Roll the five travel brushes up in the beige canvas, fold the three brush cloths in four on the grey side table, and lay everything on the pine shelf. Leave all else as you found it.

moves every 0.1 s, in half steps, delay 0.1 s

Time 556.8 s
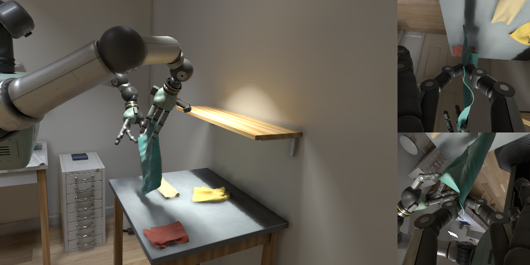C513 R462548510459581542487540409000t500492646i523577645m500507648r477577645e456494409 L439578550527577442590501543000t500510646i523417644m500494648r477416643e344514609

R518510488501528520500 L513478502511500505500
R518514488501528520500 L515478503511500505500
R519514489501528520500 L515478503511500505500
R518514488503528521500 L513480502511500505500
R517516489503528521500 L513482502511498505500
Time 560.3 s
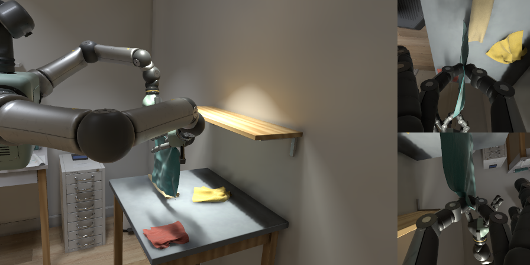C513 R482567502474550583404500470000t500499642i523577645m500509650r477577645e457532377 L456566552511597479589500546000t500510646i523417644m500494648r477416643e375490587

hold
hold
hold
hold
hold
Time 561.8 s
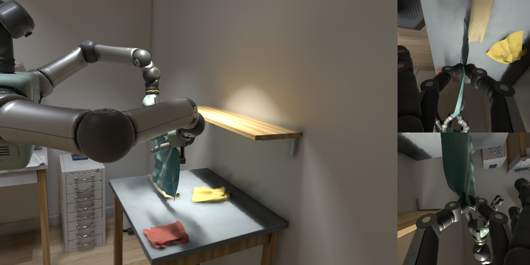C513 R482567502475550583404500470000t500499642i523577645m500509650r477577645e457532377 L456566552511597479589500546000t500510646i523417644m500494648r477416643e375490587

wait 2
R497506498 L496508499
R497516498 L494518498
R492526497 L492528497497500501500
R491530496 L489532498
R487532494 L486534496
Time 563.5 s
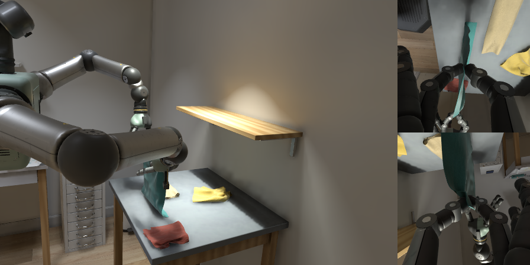C513 R470588496475550583404499471000t500499642i523577645m500509650r477577645e452540369 L444587546511597478589500546000t500510646i523417644m500494648r477416643e371499595

R471524486499502502500 L473524487499500502500
R471524486499502502500 L471522486
R471522486499502502500 L471522486499500502500
R471520486498504503500 L471522486
R471520486 L471522486499500502500
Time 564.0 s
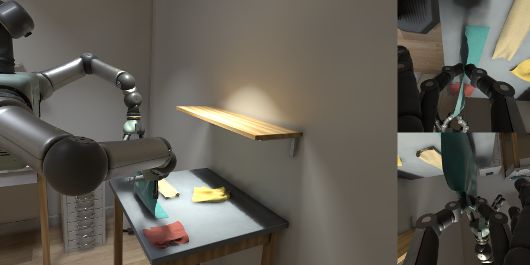C513 R463595492476550583404497473000t500499642i523577645m500509650r477577645e449543364 L437594542510597477589502546000t500510646i523417644m500494648r477416643e370503597

R469522485499504502500 L471520486498498503500
R469520485498504503500 L471520486e501506503
R471518486498504503500 L469520485499500502500
R469518485498504503500 L471518486498500503500
R469518485498506503500 L471518486
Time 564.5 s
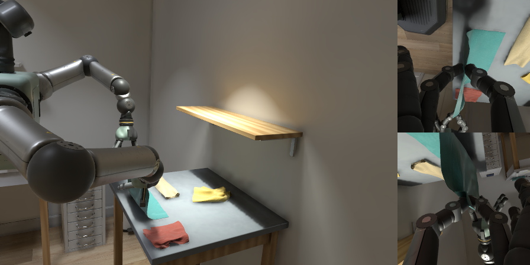C513 R456600489477551583403494477000t500499642i523577645m500509650r477577645e445544360 L430600538508597477588504546000t500510646i523417644m500494648r477416643e369505599

R469518485498506506500 L469518485498498503500
R471514486498506506500 L471516486
R473514487498504503500 L474512488498500503500
R478510490499504502500 L479508491
R484506495499504502500 L484506495499500502500
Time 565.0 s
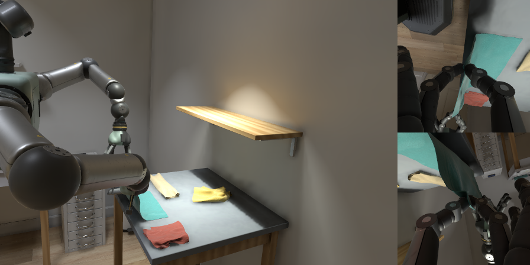C513 R448605485480552583402490482000t500499642i523577645m500509650r477577645e440545355 L423605534505597475588508547000t500510646i523417644m500494648r477415643e368509601

R491502496 L491504496
hold
hold
hold
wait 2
R499500502498504503500 L503500502499498502500
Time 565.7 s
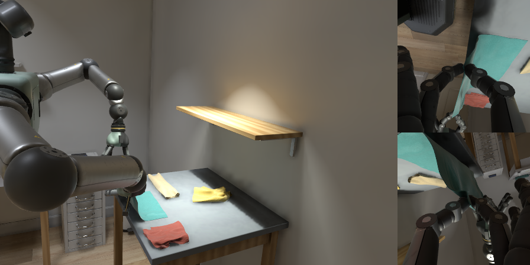C513 R447606484480552583402489484000t500499642i523577645m500509650r477577645e439545354 L421606533505597474588508547000t500510646i523417644m500494648r477415643e368509601

R502502501496508507500 L508502505499498504500
R505504503496512509500 L514504507497498508500
R507506504495516511500 L516506508495496508500
R509508504494518513500 L518508509496496507500
R508506505494516513500 L518508509497496508500
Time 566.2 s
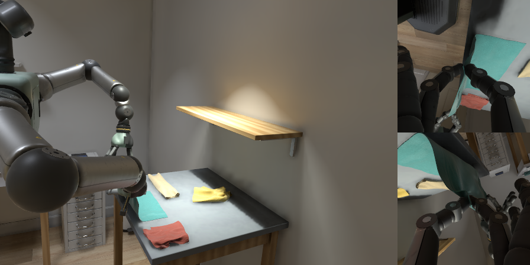C513 R448607485484553583402482493000t500500642i523577645m500509650r477577645e440545355 L425607535500596472586514549000t500510646i523417644m500494648r477415643e371510600

R510508507494516513500e512498510 L518510509496496509500e522500488
R511510505492518512500 L520510510496496509500
R513508506492518512500 L520510510497496508500
R512508508494516513500 L520510510496496507500
R516510508494516513500 L520512510495498508500
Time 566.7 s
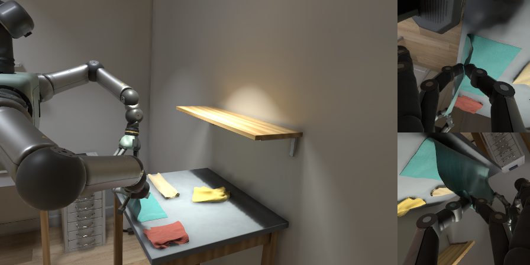C513 R453610486491557581406469512000t500500642i523577645m500509650r477577645e442546357 L431610537493595469582523552000t500510646i523417644m500494648r477415643e376511597

R518512509494518513500 L520512510495498508500
R520512510494518513500 L520512510496496509500
R520512510494518513500 L520514510496496509500
R521512511492518512500 L521514511495496508500
R520514513492516512500 L521516511496496507500
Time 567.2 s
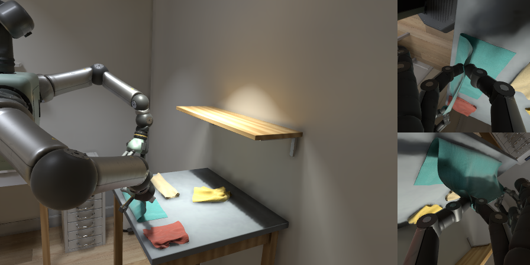C513 R458614489497561579414458528000t500500642i523577645m500509650r477577645e445547361 L437613540486592464578533553000t500510646i523417644m500494648r477415643e382515594

R521516511494516513500 L521518511497498508500
R521518511494518513500 L523518513496498509500
R523520513494518513500 L523522513495496508500
R523522513494518513500 L525526514495496508500
R523526513492516512500 L525528514496498507500
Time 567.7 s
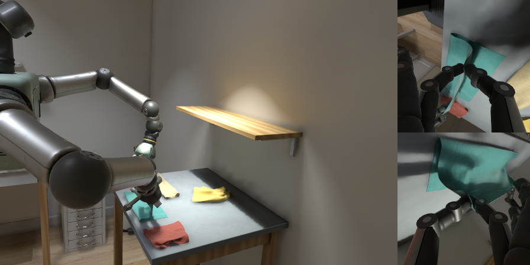C513 R465619493501566575425450544000t500500642i523577645m500509650r477577645e449550367 L444619543479589459574542553000t500510646i523417644m500494648r477415643e390519589

R526530512493516510500 L527530513497496508500
R524528511495516511500 L523530513497496508500
R520526510496514509500 L521526511496498507500
R515520510496510507500 L516520508497498505500
R510514507497508505500 L511514505
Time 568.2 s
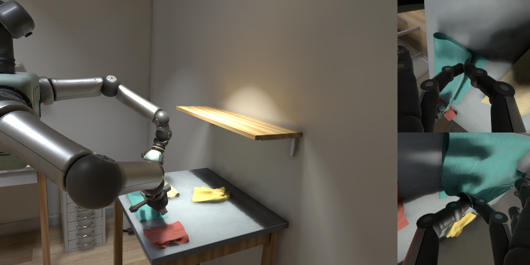C513 R472627496504570572437446556000t500500641i523577645m500509650r477577645e453553373 L451627547474585455569549553000t500510646i523417644m500494648r477415643e399526581

R503506502e508494513
Re504496505 L499500502500500500500
hold
hold
hold
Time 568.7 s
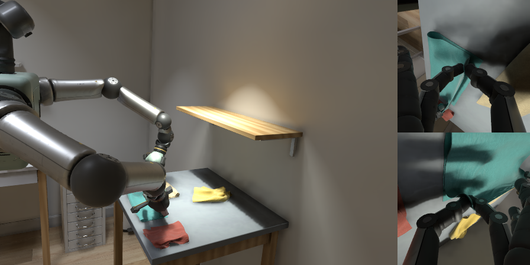C513 R473629496504571571440445558000t500500641i523577645m500509650r477577645e454553375 L452628547473585455568550553000t500510646i523417644m500494648r477415643e402528578

hold
Rt500515491i500503499m500460472r500503499 Lt500476486i500493496m500537474r500495497
Rt500498498i500512494m500481486r500511495 Lt500492493i500488492m500516488r500493495
Rt500479503i500520489m500507495r500520488 Lt500511498i500483488m500490497r500488491
Rt500474504i500518489m500517497r500518488 Lt500517499i500486489m500480498r500490493
Rt500469505i500513491m500518498r500513491 Lt500520501m500477500r500491493
Rt500481502i500509493m500514500r500509493 Lt500514501i500493494m500483501
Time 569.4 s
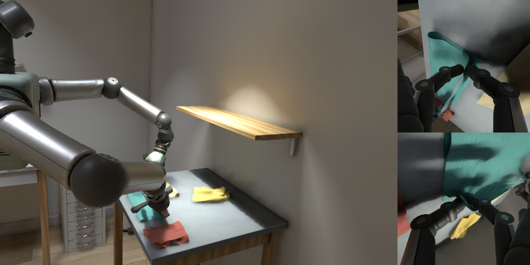C513 R473629496504571571440445558007t500489643i523594636m500513646r477593636e454553375 L452628547473585455568550553009t500515644i523404635m500489645r477409638e402528578

Rt500491501m500506500 Lt500506501m500493501
Rt500498500m500501500 Lt500501500r500496496
Rt500501500 Lm500501500
Rr500501499 Li500499499m500501500
Lr500495496
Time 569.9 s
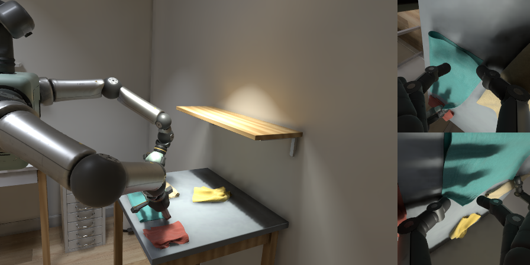C513 R473629496505571571440445558037t500472645i523603629m500527646r477602630e454553375 L452628547473585455568550553037t500528645i523397629m500474646r477406637e402528578

hold
hold
hold
R502488489 L502488508r500496497
R504476479 L505474518
R505468474 L505462525r500496497
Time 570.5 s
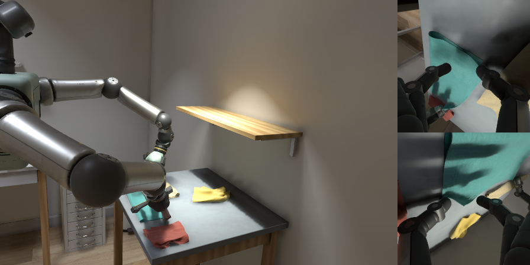C513 R473628495505571571440445558037t500472645i523603629m500527646r477602629e454553374 L452628548473585455568550553036t500528645i523397629m500474646r477403634e402528578

R503466478499500502500 L504458527r500496496
R497466491494500501500 L500460526502502497500
R492468502489502502500 L494464524504504493500r500496497
R486470515483504503500 L489468524507506490500
R484472521479504503500 L490470522507508486500e474480526
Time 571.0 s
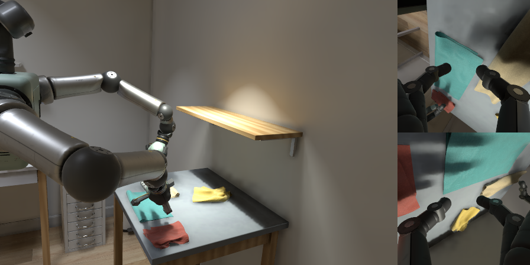C513 R474620491504573568441447561037t500472645i523603629m500526646r477602629e453548371 L453618554475586457570547553036t500528645i523397629m500474646r477401632e400520579

R483476522475504505500 L490474522509508482500r500499499
R482476524472506506500 L489476521509508482500
R482482524473506504500 L488478518509510482500
R482488524473506504500 L488482518511510483500
R481492526475506502500e527472590 L488484518510508485500
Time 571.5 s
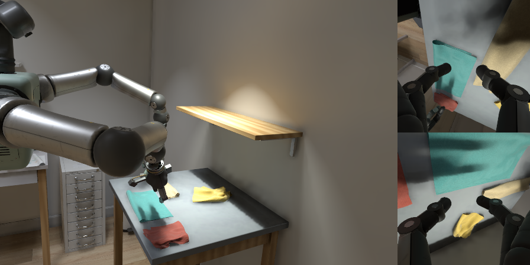C513 R470614496504587550446460574037t500472645i523603629m500526646r477603629e462541387 L451611561486593465581531551036t500528645i523397629m500474646r477398629e390514588

R481496526477504502500e523472589 L488486518506506487500
R480498527478504505500 L486490517506506487500
R478498531478504505500 L485490516508506488500
R477496535479504503500 L486486515508506488500e472502520
R475502534479504503500e501474594 L484490513507506490500e470510524
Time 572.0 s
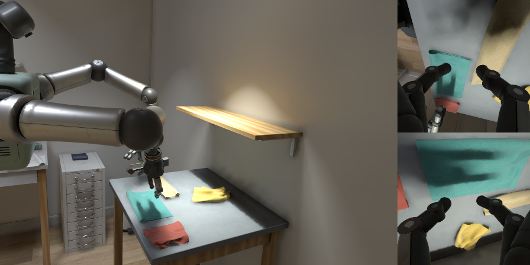C513 R465613504502596529451476584037t500472645i523603629m500526646r477603629e467535411 L449608566496596473587516547036t500528645i523397629m500474646r477398629e380510594

R475504539479504503500e495462599 L483494515505506489500e471504519
R475504539479504503500e486460601 L484492513506506487500e470496516
R475504534481504504500e483464589 L485494512507504490500
R479504532483504503500e479468580 L487494508505504492500
R485504523489504502500e479478565 L490496505504504493500
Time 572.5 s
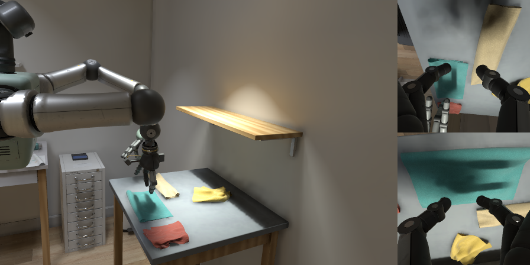C513 R458615513500600510455491589037t500472645i523603629m500526646r477603629e465525436 L445606570505598479590504543036t500528645i523397629m500474646r477398629e371510599

R489502517492502502500e483486548 L492498502
R493502507e491494525
Re496498509
R499498497500500500500 L499498497501500498500
hold
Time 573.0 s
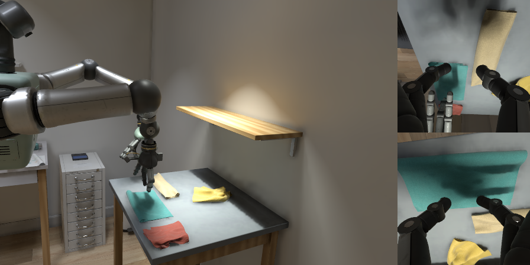C513 R456616518498600503457497590037t500472645i523603629m500526646r477603629e461521446 L444606572508598480591501541036t500528645i523397629m500474646r477398629e368510601

hold
hold
hold
R501500496 L499498494
L500498493
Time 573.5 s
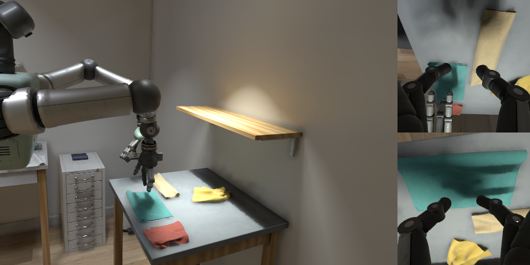C513 R456616518498600502457497590037t500472645i523603629m500526646r477603629e461521447 L444606572509598481591500541036t500528645i523397629m500474646r477398629e368510601

hold
R498498496
hold
hold
R499510497e497500508
R499524497e496498509
